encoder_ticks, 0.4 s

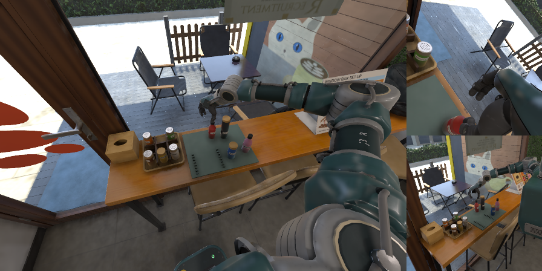R joints 90 65 -103 98 72 -42 27, 593 -277 1116, 0 0 -100, 97 26 0, 47, tips 15 16 125, 24 78 126, 6 78 126, -10 40 66, -21 39 60. Torso joints 890. Base. Head -25 50. Camera 123 -38 1607, 58 -27 -77, -42 -91 0
3069,2790,877,3161,2864,1565,2351,47,15,16,125,24,78,126,6,78,126,-10,40,66,-21,39,60,890,0,0,2048,1766,2616

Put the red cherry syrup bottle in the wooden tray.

3044,2802,872,3122,2849,1589,2367,47,15,16,125,24,77,126,6,77,126,-10,40,66,-21,39,60,890,0,0,2048,1766,2616
